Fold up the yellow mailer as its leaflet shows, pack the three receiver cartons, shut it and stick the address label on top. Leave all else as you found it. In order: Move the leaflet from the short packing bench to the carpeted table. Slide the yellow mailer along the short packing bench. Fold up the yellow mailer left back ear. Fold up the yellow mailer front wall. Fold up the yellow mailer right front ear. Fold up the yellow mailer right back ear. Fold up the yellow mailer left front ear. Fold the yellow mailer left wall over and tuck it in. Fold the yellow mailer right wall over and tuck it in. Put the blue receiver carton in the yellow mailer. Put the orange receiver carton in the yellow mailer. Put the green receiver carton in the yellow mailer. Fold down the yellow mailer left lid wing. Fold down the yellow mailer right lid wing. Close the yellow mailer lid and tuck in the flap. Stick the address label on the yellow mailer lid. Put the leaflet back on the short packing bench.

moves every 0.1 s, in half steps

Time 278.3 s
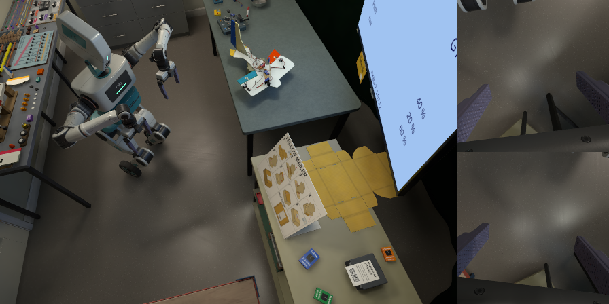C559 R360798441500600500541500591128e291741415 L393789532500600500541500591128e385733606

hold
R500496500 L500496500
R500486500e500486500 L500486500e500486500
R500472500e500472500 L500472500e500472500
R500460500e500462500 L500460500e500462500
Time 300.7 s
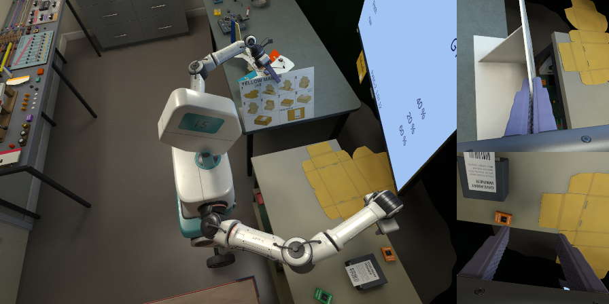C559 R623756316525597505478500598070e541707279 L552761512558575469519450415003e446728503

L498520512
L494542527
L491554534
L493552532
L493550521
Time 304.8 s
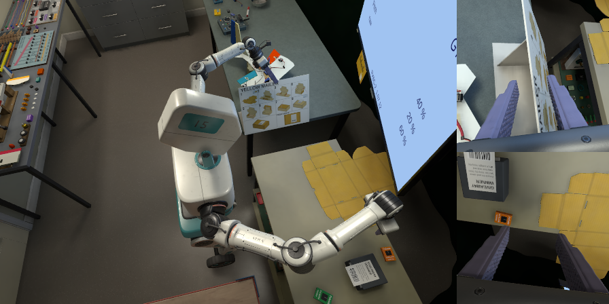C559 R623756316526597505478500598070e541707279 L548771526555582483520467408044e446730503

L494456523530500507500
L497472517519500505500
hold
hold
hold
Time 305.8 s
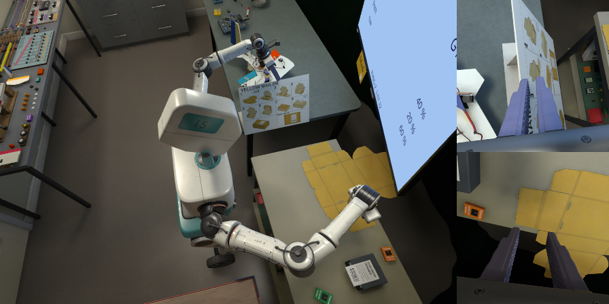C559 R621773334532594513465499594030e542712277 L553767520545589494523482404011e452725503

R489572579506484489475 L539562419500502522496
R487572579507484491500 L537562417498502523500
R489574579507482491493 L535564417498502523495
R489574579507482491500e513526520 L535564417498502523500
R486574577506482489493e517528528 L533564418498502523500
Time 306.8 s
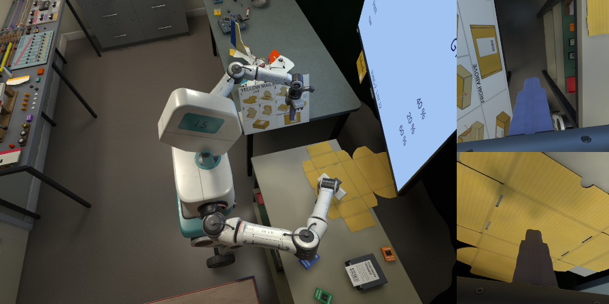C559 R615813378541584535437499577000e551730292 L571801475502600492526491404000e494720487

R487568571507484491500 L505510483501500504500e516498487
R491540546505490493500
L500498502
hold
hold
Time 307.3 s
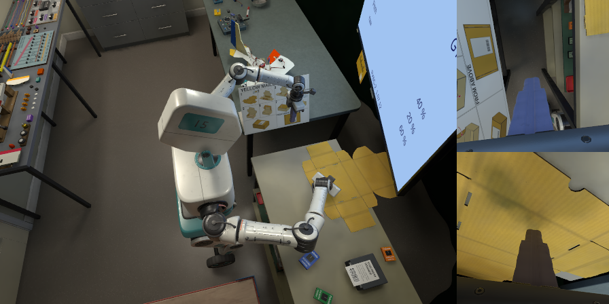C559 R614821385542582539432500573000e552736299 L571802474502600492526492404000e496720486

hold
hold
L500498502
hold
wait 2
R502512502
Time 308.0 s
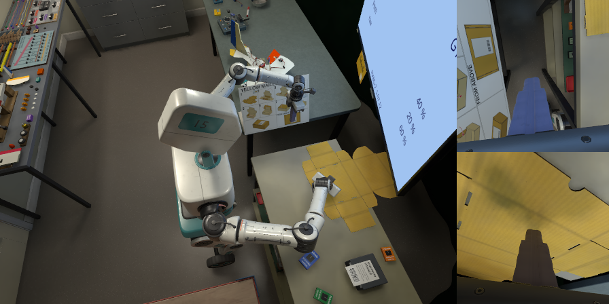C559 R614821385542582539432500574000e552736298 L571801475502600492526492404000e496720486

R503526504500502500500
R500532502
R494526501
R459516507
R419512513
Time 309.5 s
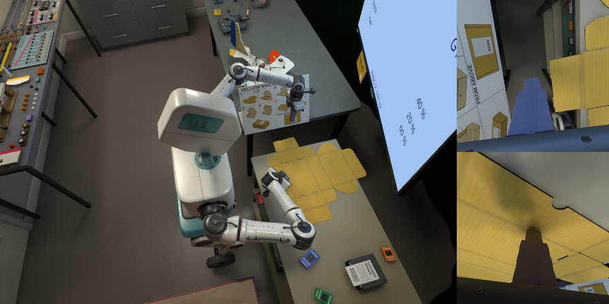C559 R557825396544581540433500574000e552744302 L571801475502600492526492404000e496720486

R399512515
R401512512
R401512512
R407512513
R440512508
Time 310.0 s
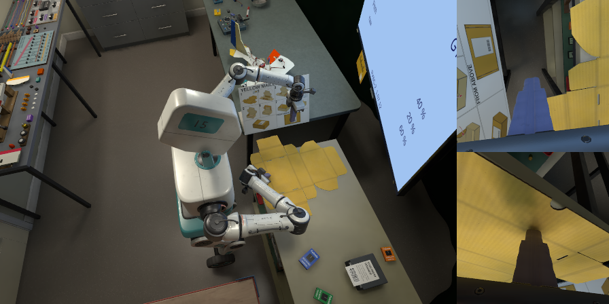C559 R533825400545580539433500575000e551751317 L571801475502600492526492404000e496720486

R472512501497498505500
R486512498
hold
R494512499
R515512493
R543512489
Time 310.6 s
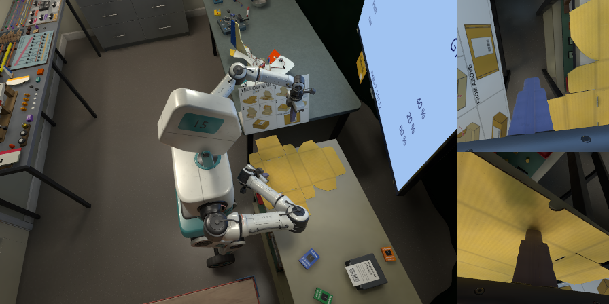C559 R532825400543581540432500574000e551751318 L571801475502600492526492404000e496720486

R568512483
R572512484
R550512486
hold
hold
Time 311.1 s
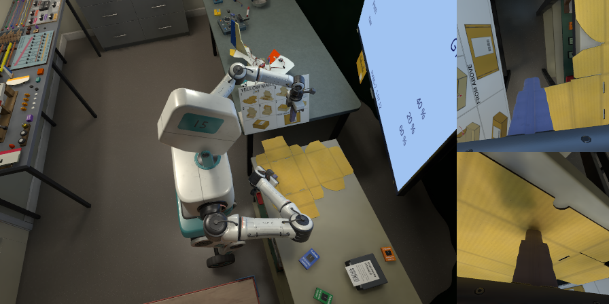C559 R544825398542582540432499573000e552747310 L571801475502600492526492404000e496720486

hold
R510480498498504500510 L504524475504500501500
R512452502498510500537 L508546448511498504500
R512454512500520498500 L508556436515498506500
R511480520500530498540 L506554438515498504500
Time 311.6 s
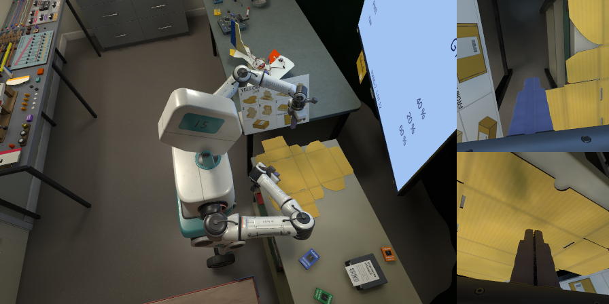C559 R546819399545582536438500579012e552744312 L572809466500600499527499404000e501721481

R516500526500536498540 L504554439515498504500
R516510526500538498540 L505550442513498504500
R516514526502538498540 L504532465508498501500
R514512524502536498532 L502510489
R509508515500522500500 L500500500500500500500
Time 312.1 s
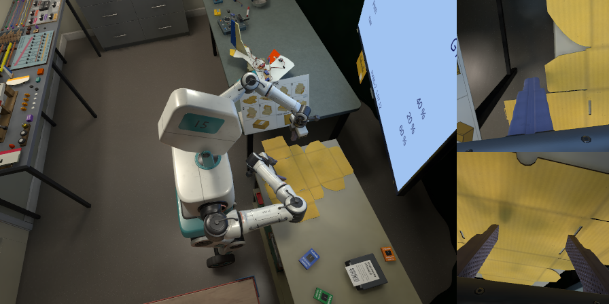C559 R550821406556581518469500595104e549749330 L573819455498600509528509404000e509723473

hold
hold
hold
R500516500 L500510500
R500534498 L500522498
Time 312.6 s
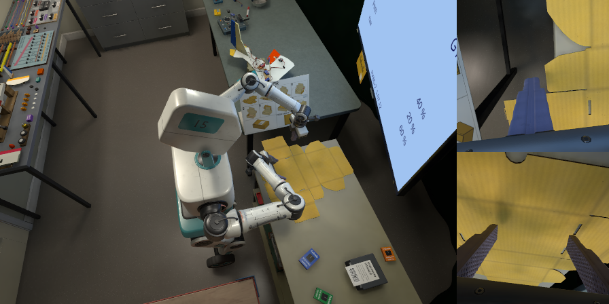C559 R551822406556581516472500596104e548750331 L573820455497600508528509404000e510724473

R500540498 L499526496
R500538500 L500524498
R500534500500500500500 L500516500
hold
hold
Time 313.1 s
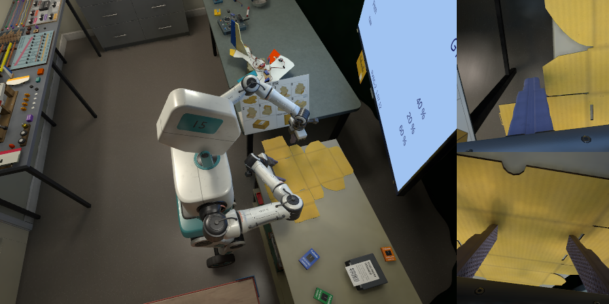C559 R551825406559579517472500596104e547752331 L572824454497600508528509404000e511726473

hold
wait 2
L505504503
L507506503
hold
hold
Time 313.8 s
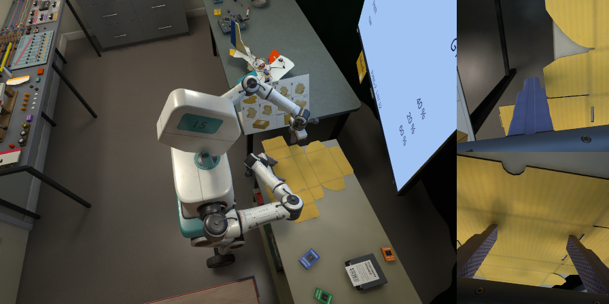C559 R551825406559579517472500596104e547753332 L573825454498600508528509404000e511727472

hold
L504516499
L506526497
L507522493
L508510487
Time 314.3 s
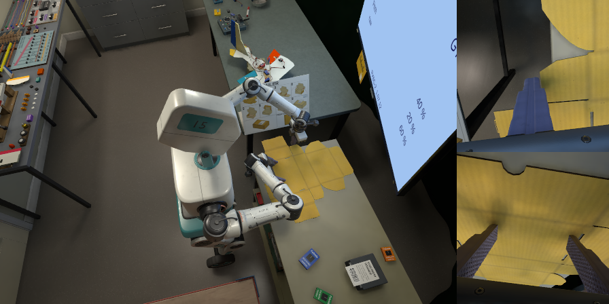C559 R551825406559579517472500596104e547753331 L574828452497600508528509404000e512729471

L508504485
L507500483498500498500
L507488483487500496500
L509472480477502494500
L508466476470502493500
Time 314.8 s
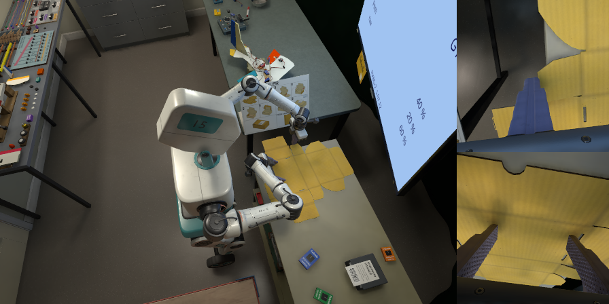C559 R551825406559579517473500596103e547753332 L574824451500600500528500404000e510728474

L508468474468500491500
L509474470470500491500
L511480466470500493500
L512486462470500493500
L514494461470500493500
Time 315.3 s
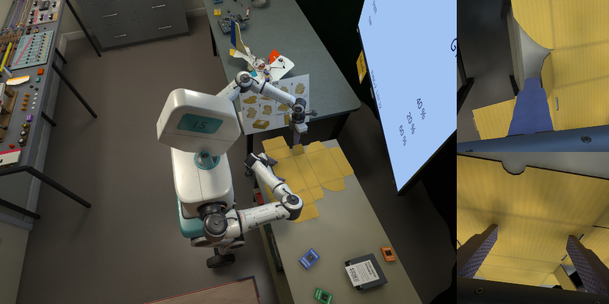C559 R551825406559579517473500596103e547753332 L576817443508596475527474407000e503729481

L515492467472500492500
L513496467472500492500
L513502466472500492500
L510506474472500492500
L502504510472500490500
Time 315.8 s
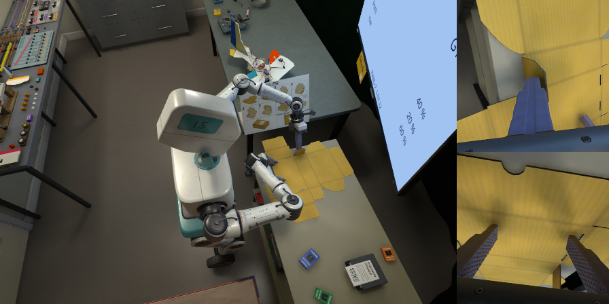C559 R551825406559579517473500596103e547753332 L578816435514586451524449417000e500736485

L491502546470500491510
L489498557468500491508
L494494550470500493532
L498492539475500494500
L501494528481500495500
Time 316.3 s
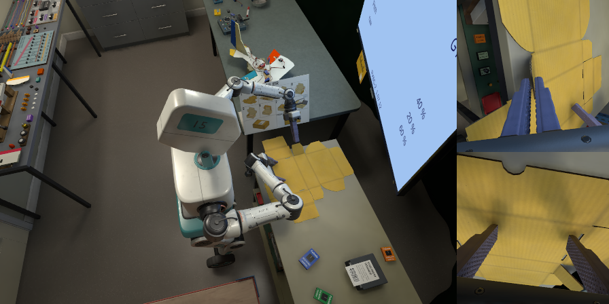C559 R551825406559579517473500596103e547753332 L576814448520569431520428434006e491746491

L503500516489500496500
hold
hold
hold
L502504502
R500534500
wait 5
L504506501
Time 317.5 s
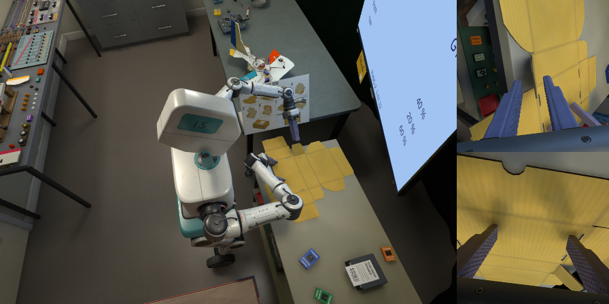C559 R551825406559579517473500596103e547753332 L576813449521567429518426436032e490748491

hold
L502504500
hold
L504506499500500502497
L510516488
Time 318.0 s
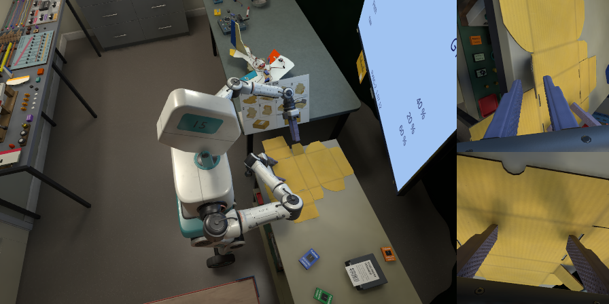C559 R551825406559579517473500596103e547753332 L576814449521567429519426436032e490748491

L516526473500502500500
L515534467502502500490
L513536467
L509526480
hold
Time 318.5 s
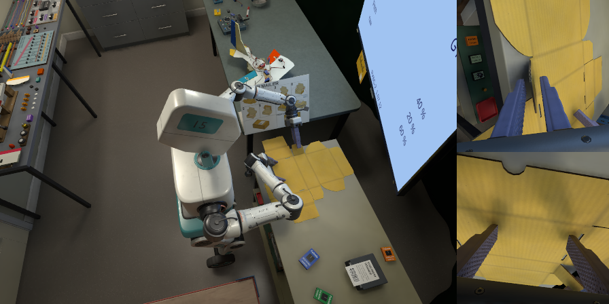C559 R551825406559579517473500596103e547753332 L579821441520568429518426435022e494751487

hold
L502504502498500500478
hold
hold
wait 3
L502502502500502498500
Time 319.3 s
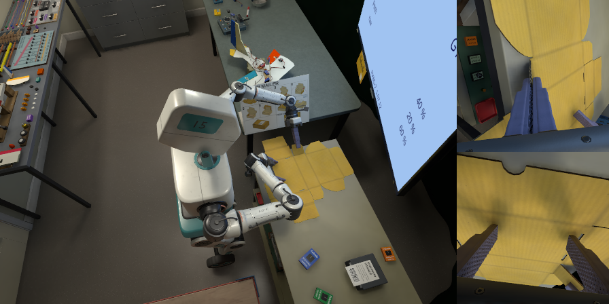C559 R551825406559579517473500596103e547753332 L579821441520567429518426435002e494751487

L496500501498510488500
L490496502494518477500
L486494500495526470500
L486496500497530470500
L486498500499530472500
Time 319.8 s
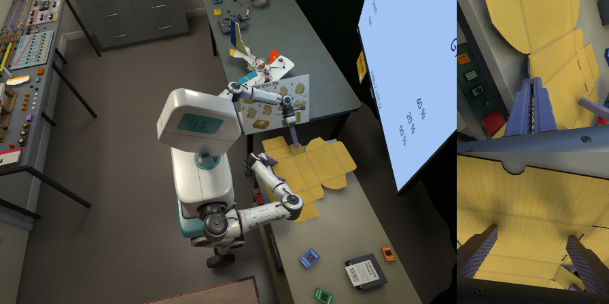C559 R551825406559579517473500596103e547753332 L576819441523560423490423437003e490754490

L484498501502530473500
L484500501506532473500
L486502500508532472500
L486504500510532474500
L486504500510530474500
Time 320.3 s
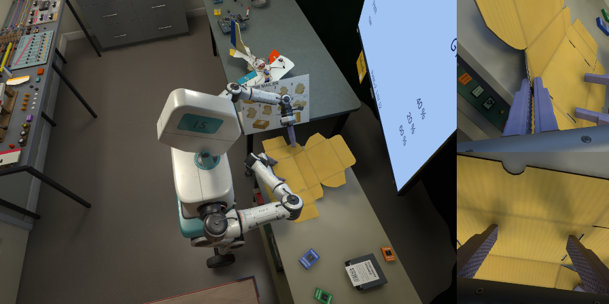C559 R551825406559579517473500596103e547753332 L573818441519558421456433440005e489756490

L488506502508530472500
L492508503507528470500
L496508503507528470500
L496508503509528470500e506498497
L500508502511526470500e506494499
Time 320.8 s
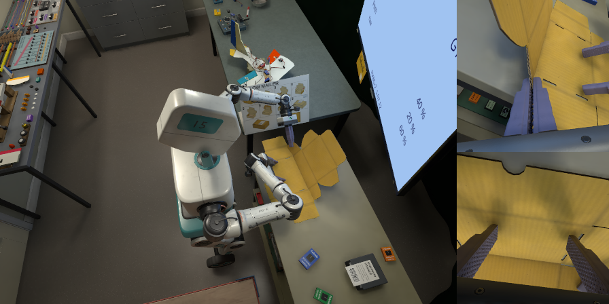C559 R551825406559579517473500596103e547753332 L570819441516557419427452452003e488758489

L500506502514524471500
L502506502514524471500
L502506502514526471500
L504506501516524471500
L504506501517522471500
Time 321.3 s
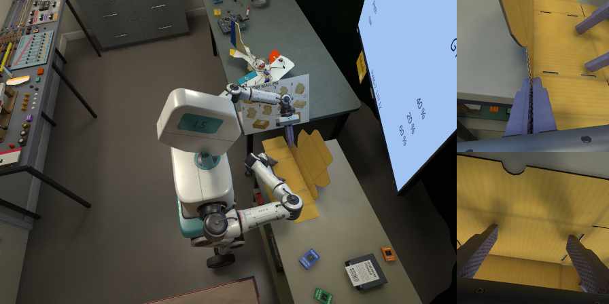C559 R551825406559579517473500596103e547753332 L569820442514561422408479466002e488757490

L504504501519522470500
L504504501520520472500
R500532500501500496500 L502504500520514472500
R500530500504500485500 L500504498517506469500
R502530500505500481500 L498504498517502467500
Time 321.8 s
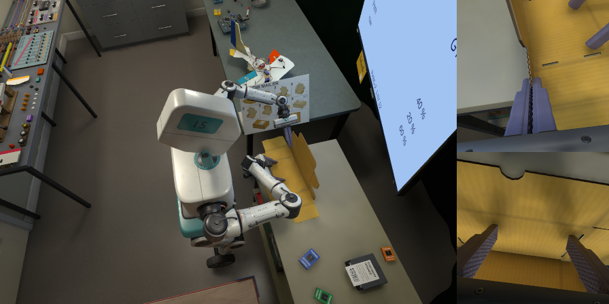C559 R551825406566572519473500596103e546753333 L568820442524568431403510477002e482755494

R502528500505500481500e488512524 L496504499515500469500
R502526500505500481500e485500535 L496504499516500471500
R497526496504502485500e485504531 L496504499517500469500
R497526494501502494500 L496506499517500469500
L498506498517500469500
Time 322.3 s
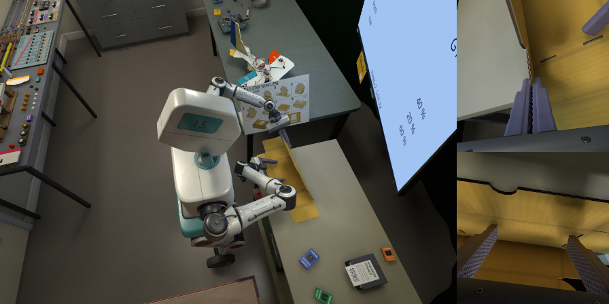C559 R551825406579557522474500596104e543754341 L566821441544567440411542481002e468753499

L498506498517500471500
L498506498517498471500
L498508498515498469500
L498508498515498469500
L498508498517498469500
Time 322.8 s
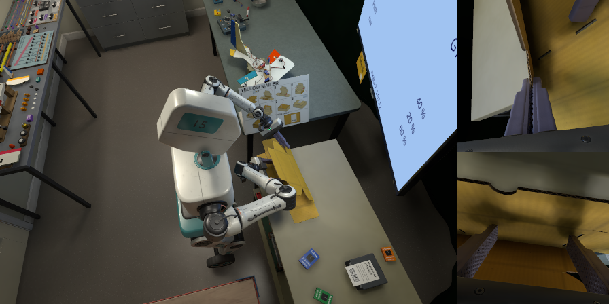C559 R551825406579557522474500596104e543754341 L564822441564558450428568488002e459753501

L498508498514498473500
L504504499502498498500
L508502501494500523500e520490501
L510500500487502533500
L510500500483500533500
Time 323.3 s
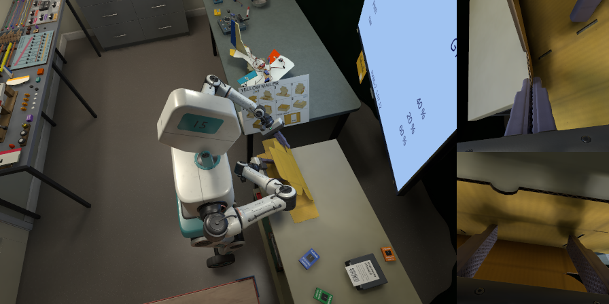C559 R551825406579557521474500597104e543754341 L565821441558563449422561486002e460751501

L510500500481498532500
L508500499479496530510
L506500499474494529504
L506500497472492527506
L506502499474490527500
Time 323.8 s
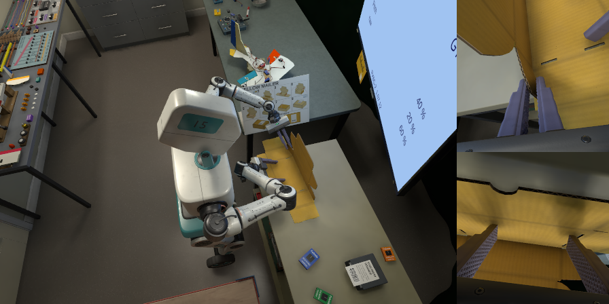C559 R551825406579557522474500596104e543754341 L566821441542566438409532472004e467753500

L509500503478490528508
L517498503483494531500
L525500506487498533523
L526504508489500534500
L524504512491500534500
